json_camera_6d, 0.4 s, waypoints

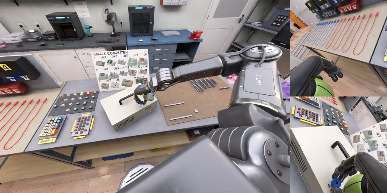R -21 31 562, 0 67 74, -90 -32 29, 13, tips 15 33 124, 24 61 125, 7 61 125, -10 43 56, -22 42 51. L -565 245 255, 0 67 74, 89 34 -30, 39, tips 15 -20 124, 23 -74 126, 6 -74 125, -10 -40 66, -21 -39 60. Base. Head -28 48. Camera 572, 0 -67 -74
{"right": {"position": [-0.021, 0.031, 0.562], "rotation": [-0.434, 0.666, -0.607, -0.901, -0.323, 0.291], "gripper": 0.013, "thumb": [0.015, 0.033, 0.124], "index": [0.024, 0.061, 0.125], "middle": [0.007, 0.061, 0.125], "ring": [-0.010, 0.043, 0.056], "little": [-0.022, 0.042, 0.051]}, "left": {"position": [-0.565, 0.245, 0.255], "rotation": [0.457, -0.659, 0.597, 0.890, 0.340, -0.305], "gripper": 0.039, "thumb": [0.015, -0.020, 0.124], "index": [0.023, -0.074, 0.126], "middle": [0.006, -0.074, 0.125], "ring": [-0.010, -0.040, 0.066], "little": [-0.021, -0.039, 0.060]}, "base": [0.000, 0.000, 0.000], "head": [-0.487, 0.837]}

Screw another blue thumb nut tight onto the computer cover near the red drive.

{"right": {"position": [-0.023, 0.037, 0.570], "rotation": [-0.435, 0.671, -0.601, -0.900, -0.325, 0.289], "gripper": 0.000, "thumb": [0.016, 0.048, 0.119], "index": [0.022, 0.054, 0.122], "middle": [0.006, 0.052, 0.121], "ring": [-0.010, 0.044, 0.055], "little": [-0.021, 0.041, 0.051]}, "left": {"position": [-0.565, 0.245, 0.254], "rotation": [0.457, -0.660, 0.597, 0.890, 0.340, -0.305], "gripper": 0.040, "thumb": [0.015, -0.019, 0.124], "index": [0.023, -0.074, 0.126], "middle": [0.006, -0.074, 0.125], "ring": [-0.010, -0.041, 0.065], "little": [-0.021, -0.039, 0.059]}, "base": [0.000, 0.000, 0.000], "head": [-0.487, 0.837]}
